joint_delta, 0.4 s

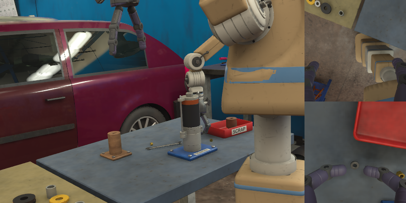R joints 84 50 -121 87 -54 -2 -30, 368 -407 12, 0 0 -100, -92 39 0, 26, tips 0 -22 130, 0 21 131. L joints 159 29 -122 115 -71 54 -101, 301 239 426, 0 0 -100, 0 -100 0, 126, tips 0 75 146, 0 -74 147. Torso joints 563. Base. Camera -159 1047 470, 44 -88 -19, -90 -43 -7

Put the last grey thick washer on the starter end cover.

R487494500489511498497501t500500500i500500500 B500500500
